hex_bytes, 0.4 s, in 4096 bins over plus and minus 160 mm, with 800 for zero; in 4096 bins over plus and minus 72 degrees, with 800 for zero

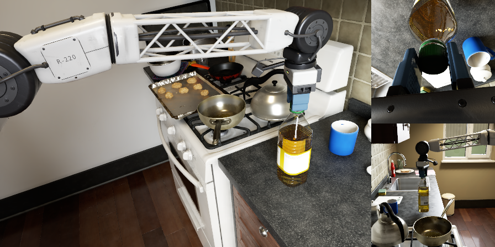R 242 365 625, 0 100 0, 8 0 100, 35. Camera 1556, -8 52 85, 99 15 0

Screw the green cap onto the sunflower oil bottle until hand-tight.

8028077D4800800800B9F
